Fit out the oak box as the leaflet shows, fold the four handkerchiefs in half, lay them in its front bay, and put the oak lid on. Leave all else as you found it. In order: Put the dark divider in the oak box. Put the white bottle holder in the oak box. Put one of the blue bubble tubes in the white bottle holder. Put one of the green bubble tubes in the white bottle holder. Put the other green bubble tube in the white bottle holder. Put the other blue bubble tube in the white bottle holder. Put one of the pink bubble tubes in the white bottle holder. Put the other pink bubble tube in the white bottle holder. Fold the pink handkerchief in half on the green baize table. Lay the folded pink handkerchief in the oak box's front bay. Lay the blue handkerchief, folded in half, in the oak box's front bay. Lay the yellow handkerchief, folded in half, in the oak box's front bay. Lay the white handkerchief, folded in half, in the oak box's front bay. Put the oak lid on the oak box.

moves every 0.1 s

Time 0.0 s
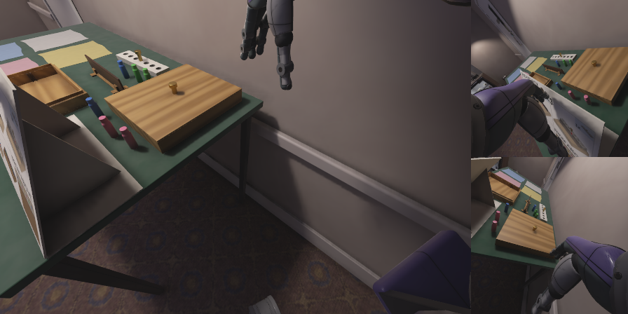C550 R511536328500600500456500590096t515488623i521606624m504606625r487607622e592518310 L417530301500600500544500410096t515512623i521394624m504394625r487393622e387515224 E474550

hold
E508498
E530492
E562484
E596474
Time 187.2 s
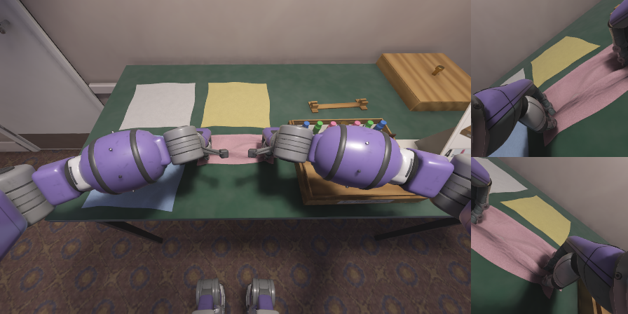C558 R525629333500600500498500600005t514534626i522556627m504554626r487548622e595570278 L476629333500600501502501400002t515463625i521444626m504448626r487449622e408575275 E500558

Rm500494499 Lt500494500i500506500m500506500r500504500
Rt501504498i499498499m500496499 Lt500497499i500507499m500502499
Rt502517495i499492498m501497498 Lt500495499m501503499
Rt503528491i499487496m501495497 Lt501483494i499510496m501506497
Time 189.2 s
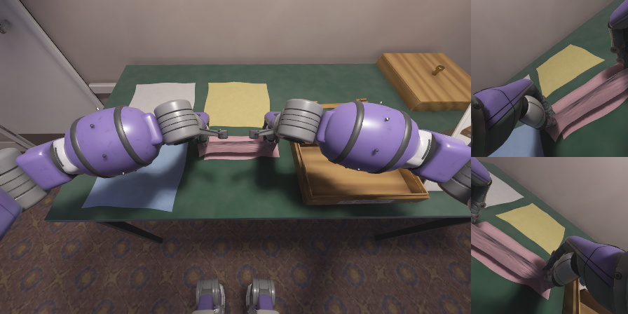C558 R525615336500600500498500600000t515542624i523554625m503551625r487547622e596564281 L477615335500600500502500400000t514461625i519447626m505450626r487453622e407569279 E500558

hold
hold
hold
R505504500 L504504500
R510507500 L509507499
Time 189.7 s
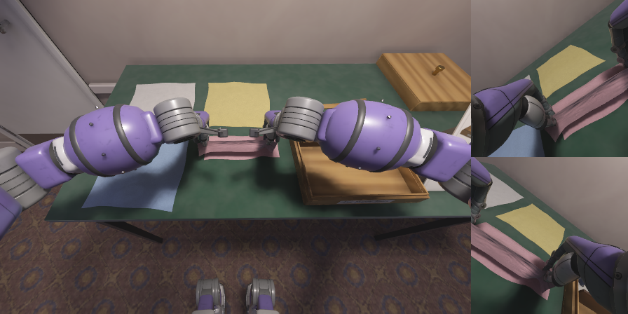C558 R526615336500600500498500600000t515542624i523554625m503551625r487547622e596564281 L477615335500600500502500400000t514461625i519447626m505450626r487453622e408570280 E500558

R512510499 L511509499
R511510499 L510510499
R507510499 L507511498
R504510499 L503510498
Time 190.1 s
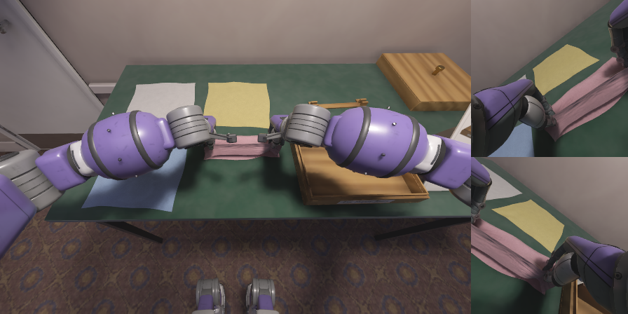C558 R530618336500600500498500600000t515542624i523554625m503551625r487547622e599564278 L481618335500600500502500400000t514461625i519447626m505450626r487453622e411572280 E500558

R502511498 L501510498e500501499
R501511499 L500511499
R500510501 L500510501
R500509503 L500509502
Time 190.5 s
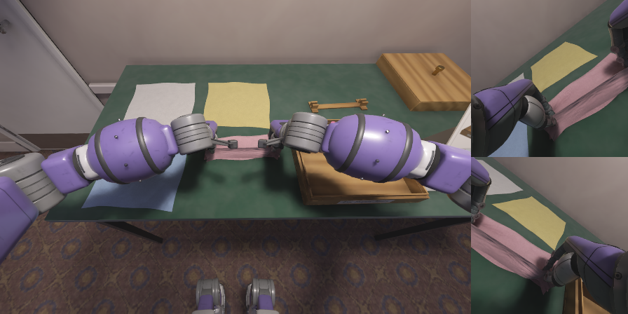C558 R530623335500600500498500600000t515542624i523554625m503551625r487547622e599566277 L482623335500600500502500400000t514461625i519447626m505450626r487453622e412573280 E500558

R500507504 L499508504
R500506505 L499507506
R500506506 L500506506
R500506506 L500505506
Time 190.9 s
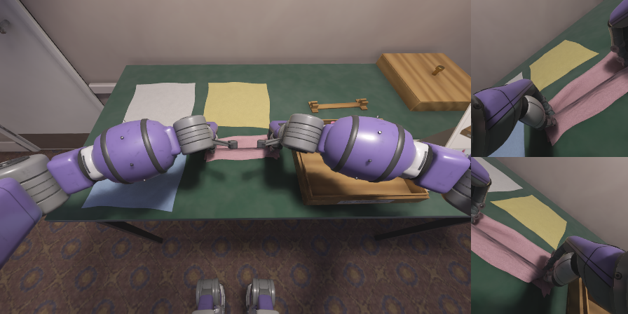C558 R530626337500600500498500600000t515542624i523554625m503551625r487547622e597567278 L481626336500600500502500400000t515461625i519447626m505450626r487453622e413574280 E500558

hold
hold
L500500500
hold
R501500500 L500500500
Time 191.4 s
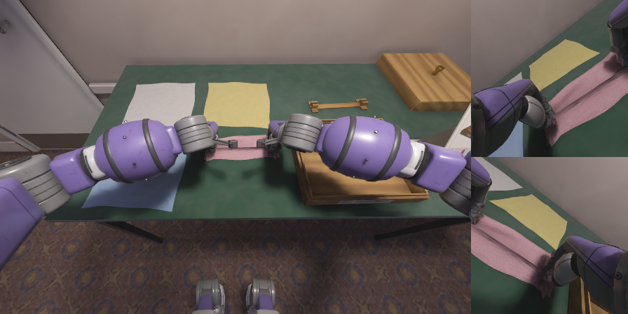C558 R530627338500600500498500600000t515542624i523554625m503551625r487547622e597567278 L481627338500600500502500400000t515461625i519446626m505450626r487453622e413574280 E500558

R501494502 L500494502
R500487504 L499487504
R500481507 L498481506
R500478507 L498479507
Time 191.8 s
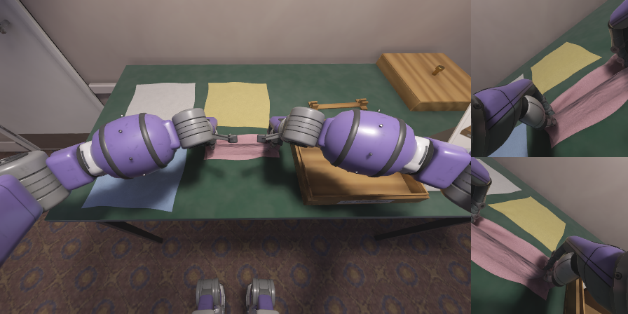C558 R530622340500600500498500600000t515542624i523554625m503551625r487547622e597565279 L481622339500600500502500400000t515461625i519447626m505450626r487453622e413573281 E500558

R500476507 L498476508
R500476508 L498476508e498487508
R500478510 L498478510e498487509
R500479514 L498480513500500500500
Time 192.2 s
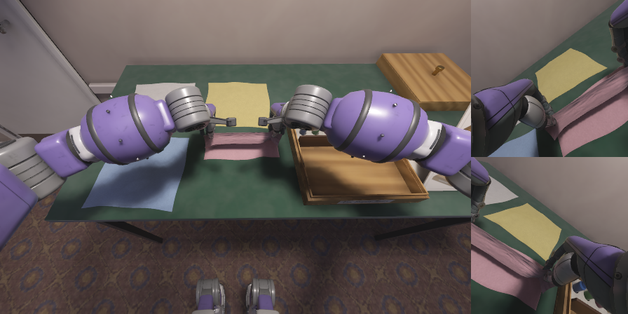C558 R530612343500600500498500600000t515542624i523554625m503551625r487547622e597561282 L481612343500600500502500400000t515461625i519447626m505450626r487453622e412568285 E500558

R501485518 L499485518
R501488522 L499488522
R500491524 L499492523
R500492524 L498492524
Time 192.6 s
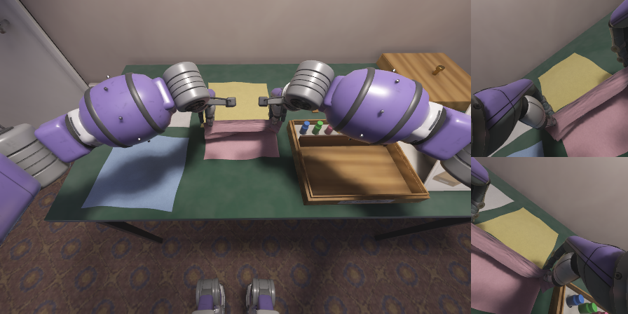C558 R530607351500600499498501600000t515542624i523554625m503551625r487547622e594558286 L481607351500600500502500400000t515461625i519447626m505450626r487453622e415565288 E500558

R500491524 L498491525
R501493523 L499493523
R501500517 L499501516
R501509508501500499500 L499509507
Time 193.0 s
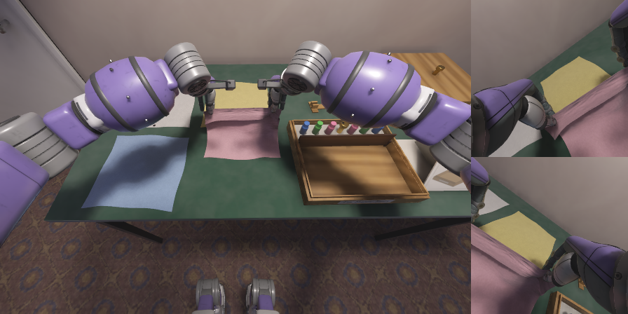C558 R529604360500600499498501600000t515542624i523554625m503551625r487547622e590556289 L480605359500600500502500400000t515461625i519447626m505450626r487453622e419563291 E500558

R501511494 L499511494e496502496
R501509482 L499509483
R501508476 L499508476
R501509476 L499509475
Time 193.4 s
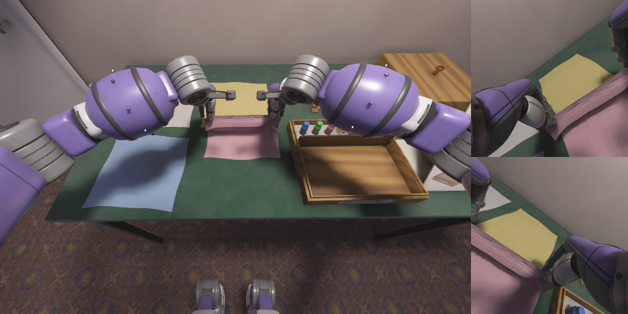C558 R530608355500600500498500600000t515542624i523554625m503551625r487547622e592558287 L481608354500600500502500400000t515461625i519447626m505450626r487453622e416565289 E500558

R501511476 L499511477
R502512478 L500513478
R501515478 L500515478
R501516479 L499516479
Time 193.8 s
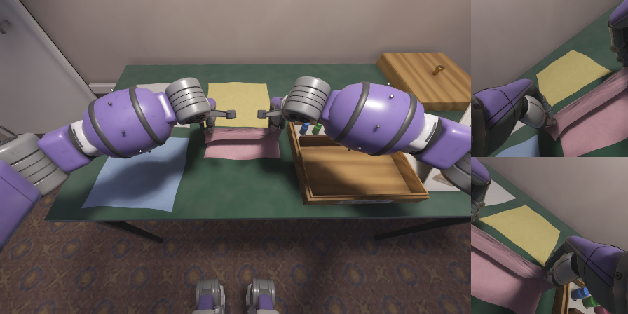C558 R530613346500600501498499600000t515542624i523554625m503551625r487547622e596561283 L481613345500600500502500400000t515461625i519447626m505450626r487453622e413568285 E500558

R501516481 L499516482
R501513485 L499514485
R501511489 L499512488
R501511491 L499511490e496502496
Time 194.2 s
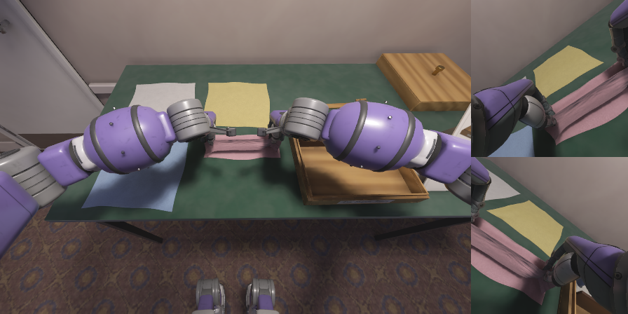C558 R530618339500600500498500600000t515542624i523554625m503551625r487547622e598564280 L481618338500600500502500400000t515461625i519447626m505450626r487453622e412572281 E500558

R501511492 L499510492
R501510493 L499509493
R501510494 L499511494
R501510496 L499511496
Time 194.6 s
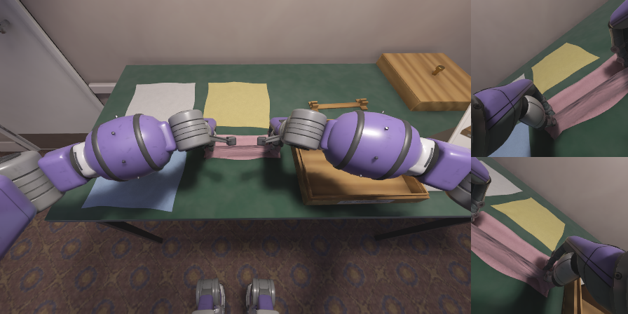C558 R530622336500600500498500600000t515542624i523554625m503551625r487547622e598565278 L481622335500600500502500400000t515461625i519447626m505450626r487453622e411573280 E500558

R501510500 L499511500
R501509503 L499510502
R501509504 L499509504
R501508504 L499507505
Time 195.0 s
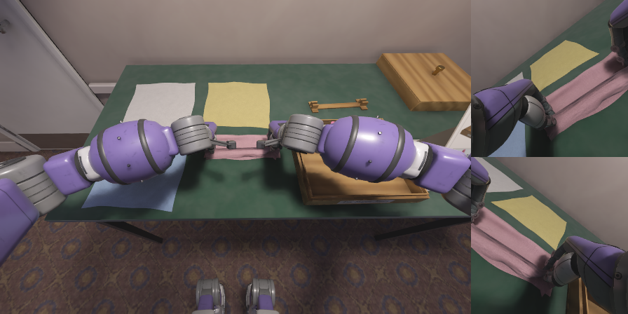C558 R530626337500600500498500600000t515542624i523554625m503551625r487547622e597567278 L481626336500600500502500400000t515461625i519447626m505450626r487453622e412574279 E500558

R501505503i497484493 L499505503
hold
hold
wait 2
Rt503522490i497488495m501496497r500503501 Lt503475489i501515494m499507496r500497500
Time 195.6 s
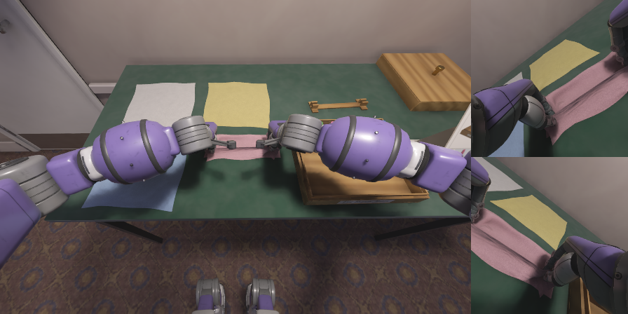C558 R530626338500600500498500600000t515542624i523554625m503551625r487547622e597567278 L481627337500600500502500400000t515460625i519446626m505450626r487453622e412574279 E500558

Rt501504497i498501499m501507500r500508500 Lt501493496i502500499m499495499r500492500
Rt500486500i499512500m501511500r499518501 Lt500511499i502486500m499487499r500484501
Rt500481501i500513500m501516501r500519500 Lt499516499i500485499m500483499r500481501
Rt499480501i500513500m500514500 Lt499518500i500485499m500486499r501488500
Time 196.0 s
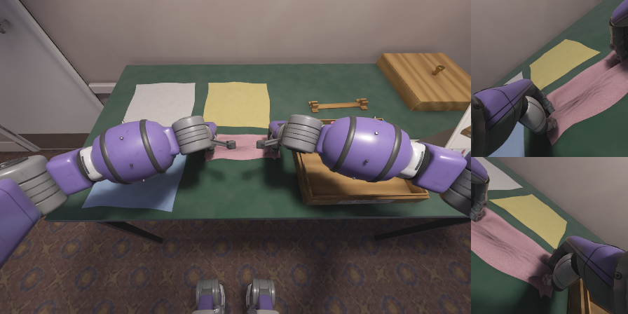C558 R530627338501600500498500600014t515533624i521564625m504561625r487563622e597567278 L480627337500600500502500400015t515467624i521436626m504438625r487438622e412574279 E500558

R499500500t500491500i500506500m500508500r501507499 Lt500509500i500494499m500492500r500492499
Rm500503500 Li500498500
R499500500 Lt500500501
Ri500499500
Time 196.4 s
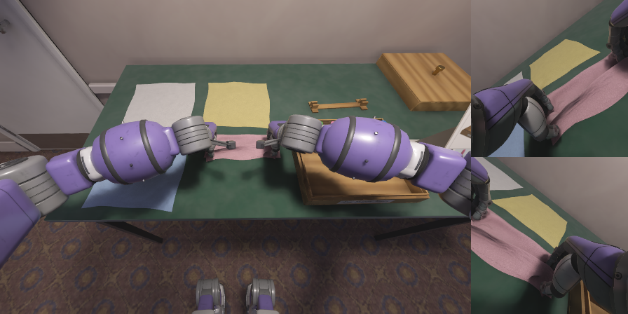C558 R530627338501600500498500600031t515524624i521570625m504569625r488570621e597567278 L480627337500600500502500400031t515477624i521430625m504430625r487430621e412574279 E500558

L501500500t500499500i500501500
hold
R499500500
L500499500
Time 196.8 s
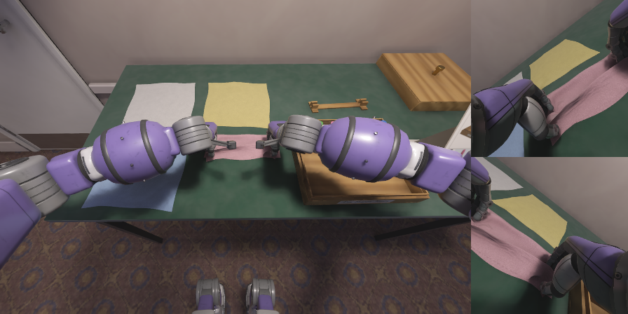C558 R530627338500600500498500600030t515524624i521569625m504570625r488570621e597567278 L481627337500600500502500400030t515476624i521431625m504430625r487430621e412574279 E500558

hold
hold
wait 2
R499494500t500496500i500505500m500505500r500505500 L500494501t500505500i500495500m500496500r500496500
R499488501t500492500i500508500m500508500r500508500 L500489502t500508500i500492500m500492500r500492500
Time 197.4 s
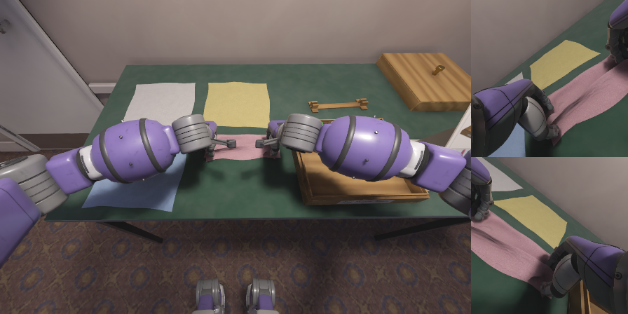C558 R529625338500600500498500600034t515522624i521571625m504572625r488573621e597567278 L481625337500600500502500400034t515478624i521428625m504428625r487428621e412574280 E500558

R500485502500500501500 L500485502
R500485502 L501486501
R500485502 L501486501
R500489501 L500489501
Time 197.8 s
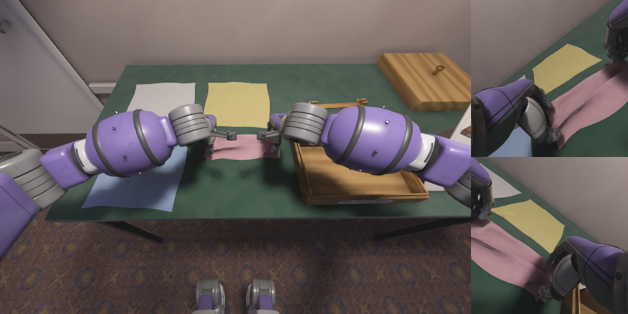C558 R529619339499600500498500600046t515516624i521577625m504577625r488578621e598564279 L481619338500600500502500400045t515483624i521423625m504423625r487422621e412572281 E500558

R500493501 L500493501
hold
hold
hold
R500503501t500505500i500495500m500495500r500495500 L500503500t500494500i500505500m500505500r500505500
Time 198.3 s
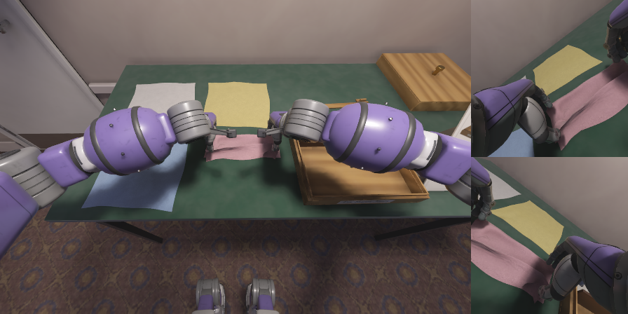C558 R529618339500600500498500600046t515516624i521577625m504577625r488578621e598564279 L481618338500600500502500400045t515483624i521423625m504423625r487422621e412572281 E500558

R500506502 L500506500
R500508502i500495500r500495500 L500508500m500505500r500505500e500500500
R501509502t500504500i500495500m500495500r500495500 L501509500t500496500i500504500m500505500r500505500
R501509503r500496500 L500508500t500500501i500501500m500501500
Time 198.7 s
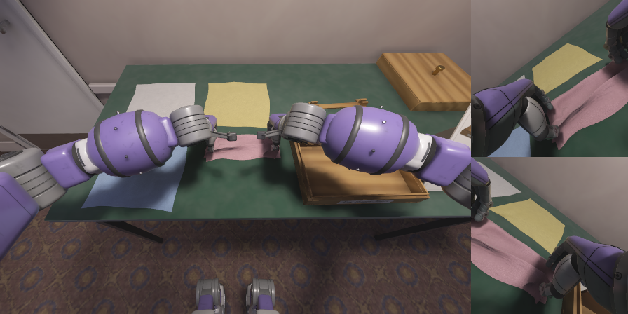C558 R530621340500600500498500600033t515522624i521570625m504571625r488571621e597565279 L481622338500600500502500400032t515477624i521429625m504429625r487429622e412572281 E500558

R501509503t500503500r500497500 L501508499t500494499i500503499m500502499
R500507502t500500501m500501500 L500506500t500499500i500501500m500502500
R500505501499500500500t500504500i500497500m500499500 L500505500t500494499i500503500m500502500r500504500
R500502501t500501500i500499500 Lt501488497i500507499m500504499
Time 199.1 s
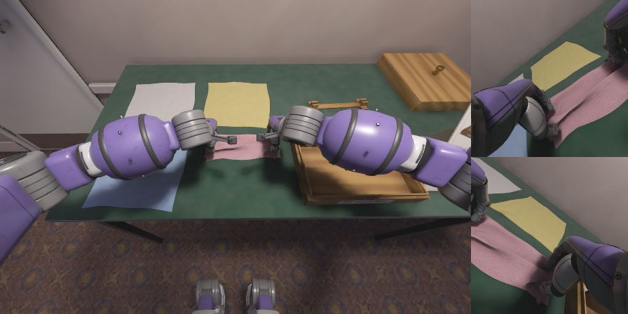C558 R530624341500600499498501600029t515524624i521567625m504569625r488569621e596566279 L481624338500600500502500400026t515473624i521432625m504431625r487432622e413573281 E500558

Rt500505499i500498500 Lt499500500i500499500m500500501r500501500
Rt500501500i500502500 Lt500504501i500499501m500500501r500498500
Lm500499501
hold
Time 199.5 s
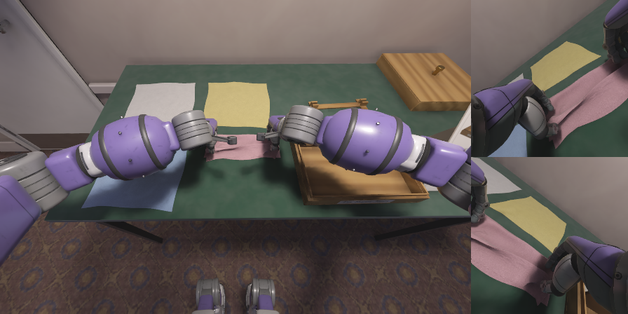C558 R530624341500600499498501600027t515526624i521568625m504568625r488569621e596566279 L481624338500600500502500400026t515473624i521432626m504432626r487432622e413573281 E500558

R500502500t500499500 L500502500
R500505500501500499500 L500505500t500501500
R499508500 L501508500
R499508500 L500508500
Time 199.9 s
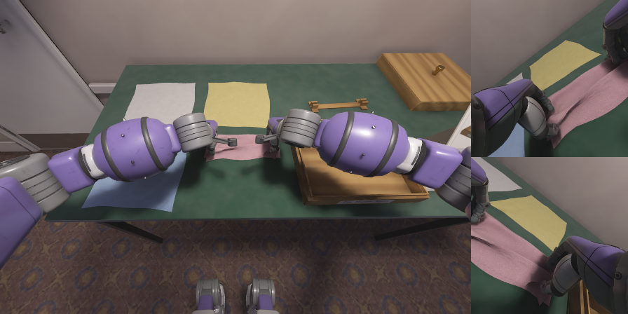C558 R530626341500600500498500600028t515525624i521569625m504568625r488569621e596567279 L481626338500600500502500400027t515474624i521432626m504432626r487431622e413574280 E500558

R500508501 L500508500
R501508500 L500508500
R500506500 L500506500
L500502500
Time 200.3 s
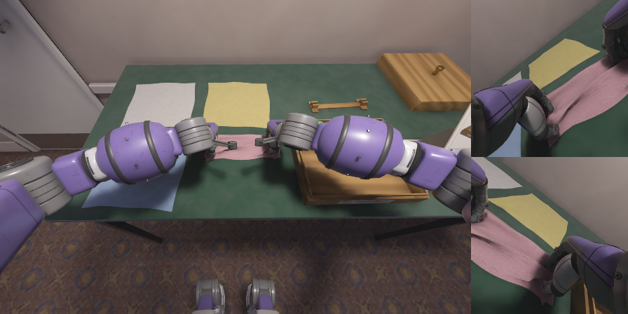C558 R530629341500600500498500600028t515525624i521569625m504568625r488569621e595568279 L481629338500600500502500400027t515475624i521432626m504432625r487431622e413575280 E500558

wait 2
Rt500503500i500496500m500497500r500497500 Lt500496500i500505500m500504500r500504500
Rt500504500i500495500m500496500r500495500 Lt500495500i500506500m500505500r500505500
Ri500495500m500496500 Li500507500m500505500r500505500
Rt500505500i500495500m500496500r500495500 Lt500496500i500507500m500505500r500505500
